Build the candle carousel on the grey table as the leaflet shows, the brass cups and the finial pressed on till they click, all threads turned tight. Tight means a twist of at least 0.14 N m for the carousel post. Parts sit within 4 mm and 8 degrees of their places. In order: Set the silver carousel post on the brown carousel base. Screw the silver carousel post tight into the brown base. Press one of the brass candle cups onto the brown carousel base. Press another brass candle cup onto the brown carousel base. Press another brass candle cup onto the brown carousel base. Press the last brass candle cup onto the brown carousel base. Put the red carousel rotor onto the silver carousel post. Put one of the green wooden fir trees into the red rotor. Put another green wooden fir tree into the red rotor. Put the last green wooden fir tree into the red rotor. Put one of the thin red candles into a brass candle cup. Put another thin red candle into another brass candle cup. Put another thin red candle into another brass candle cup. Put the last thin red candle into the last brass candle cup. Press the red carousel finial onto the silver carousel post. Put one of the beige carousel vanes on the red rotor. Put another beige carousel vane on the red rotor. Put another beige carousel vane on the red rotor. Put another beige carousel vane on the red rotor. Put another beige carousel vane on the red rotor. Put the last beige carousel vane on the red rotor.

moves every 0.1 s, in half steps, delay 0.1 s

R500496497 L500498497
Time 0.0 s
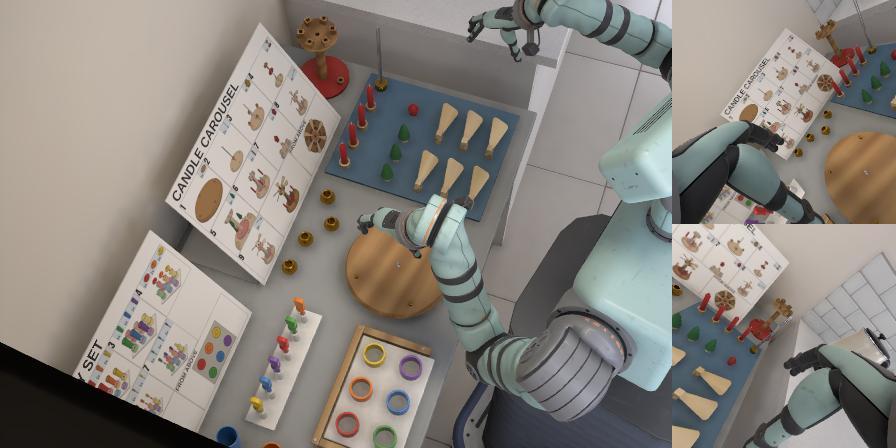C562 R540849527500600500416500555081t513490603i518589604m503590605e624841509 L491848425500600500584500445081t513510603i518411604m503411605e532864378

B502498506
B508495520
B515490538
B520487551
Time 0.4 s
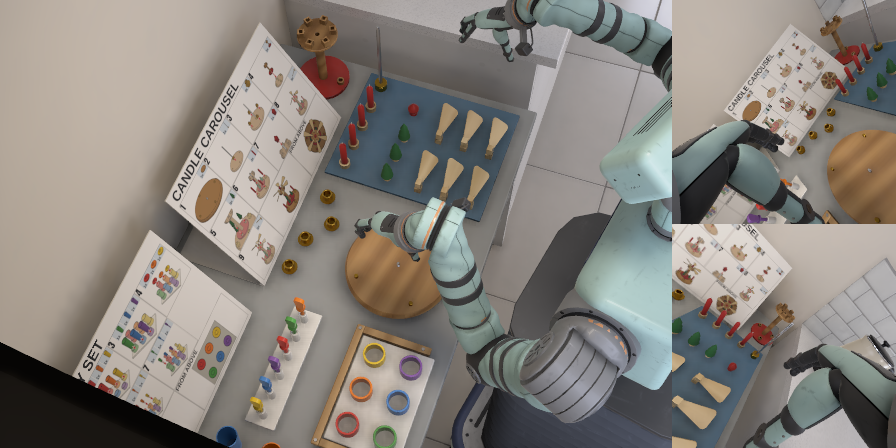C562 R532848527500600500413500550081t513490603i518589604m503590605e615841515 L489847422500600500587500450081t513510603i518411604m503411605e532864378

B522486557
B521486554
B517488544
B510493528
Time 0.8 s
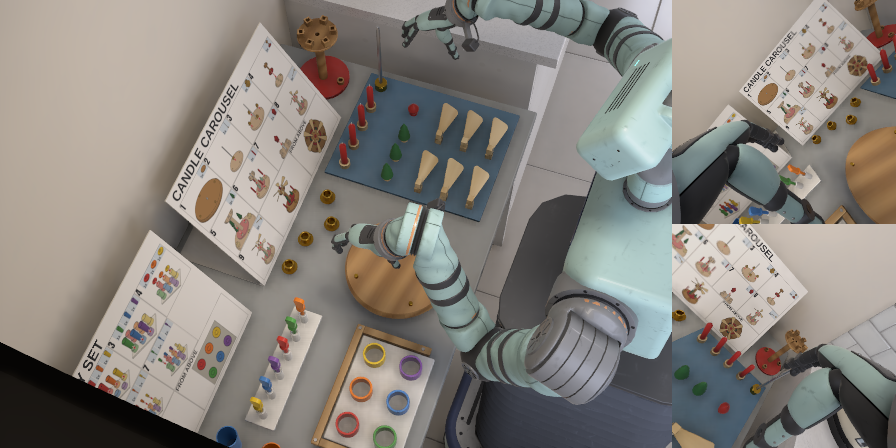C562 R505850528501600499407501535081t513490603i518589604m503590605e592841527 L479848418500600499594499465081t513510603i518411604m503411605e531864379

L509494489
hold
hold
hold
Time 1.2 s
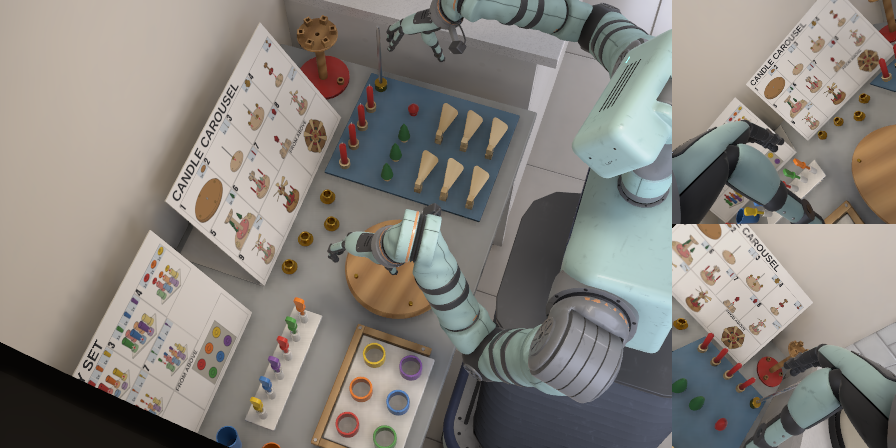C562 R504849525500600500406500534081t513490603i518589604m503590605e589841528 L480848415500600500594500467081t513510603i518411604m503411605e531864379

hold
hold
hold
hold
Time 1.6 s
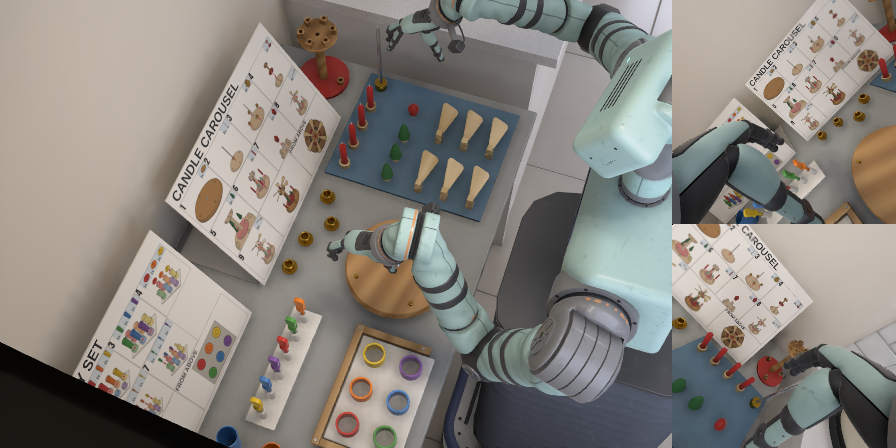C562 R503849526500600500406500534081t513490603i518589604m503590605e589841528 L479848416500600500594500466081t513510603i518411604m503411605e531864379

hold
hold
R501500497e504490510 L501502497
R499514498e519468533 L499514498e489516490
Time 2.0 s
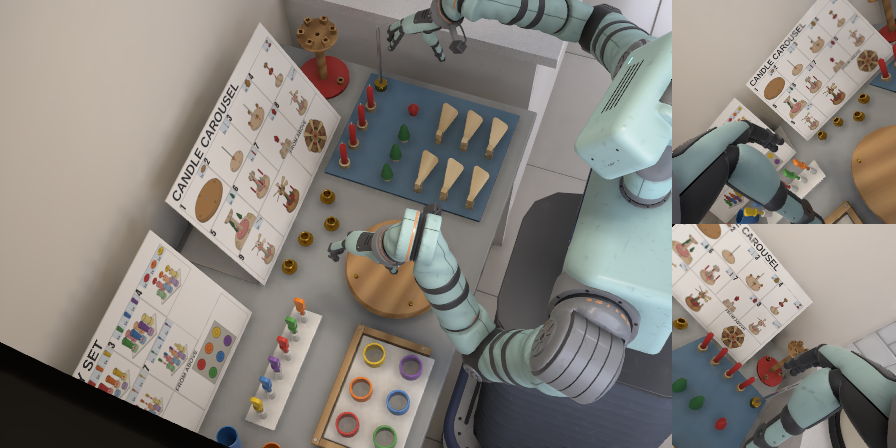C562 R504849526500600500406500534081t513490603i518589604m503590605e589841528 L480848415500600500594500466081t513510603i518411604m503411605e531864379

R499532498e527456549 L499532498e491534496
R501542497e524458549 L499546498499500498500e499546506
R502544499e518462540 L499554498e500550500
R502538499e511462533 L499552498501500497500e500548500
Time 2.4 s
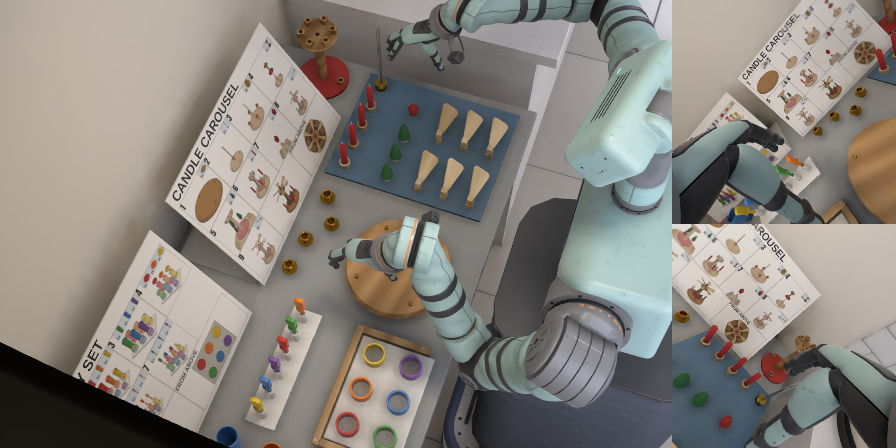C562 R503859526500600500406500534081t513490603i518589604m503590605e595832539 L479858416501600499594499467081t513510603i518411604m503411605e529874377

R502524496e505462527 L499540498500500496500e505542518
Re503456519 L501518497e503522519
R503494498 Le499504506
hold
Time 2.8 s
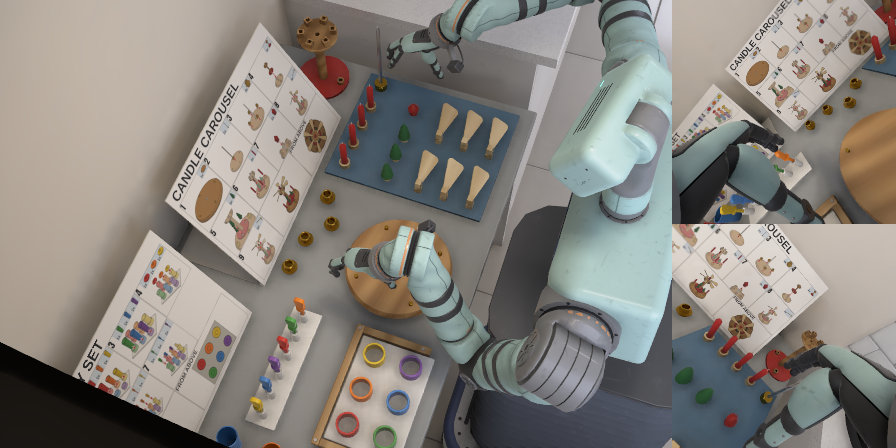C562 R503862526500600500406500534081t513490603i518589604m503590605e596824543 L479864416503600499594497467081t513510603i518411604m503411605e530879381

hold
hold
E501499
E514489
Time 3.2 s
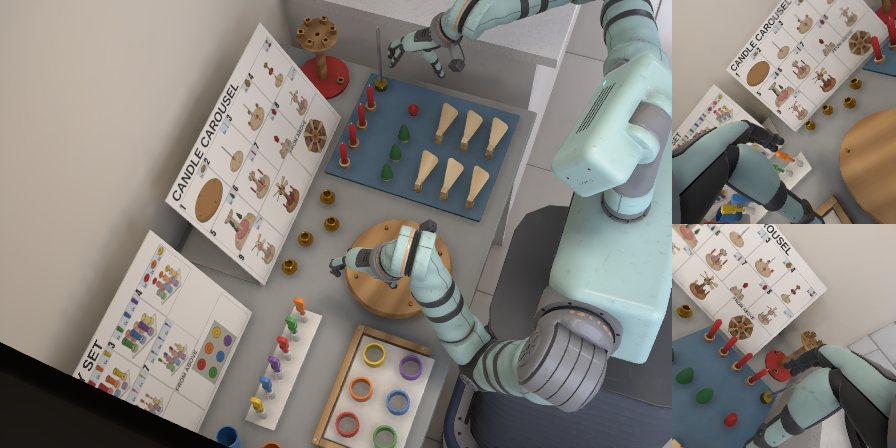C562 R504862526500600500406500534081t513490603i518589604m503590605e596824543 L479864416503600499594497467081t513510603i518411604m503411605e530879380

E535474
E551462
E548463
hold
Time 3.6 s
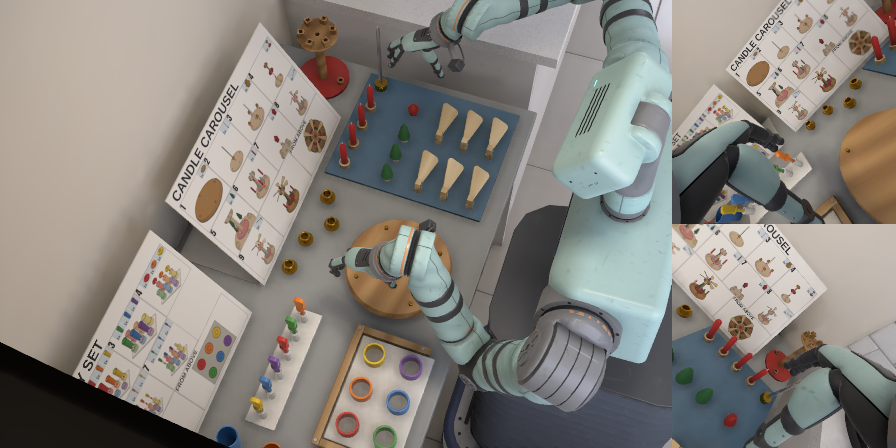C562 R504862526500600500406500534081t513490603i518589604m503590605e596824543 L479864416503600499594497467081t513510603i518411604m503411605e530879380

hold
hold
hold
hold
hold
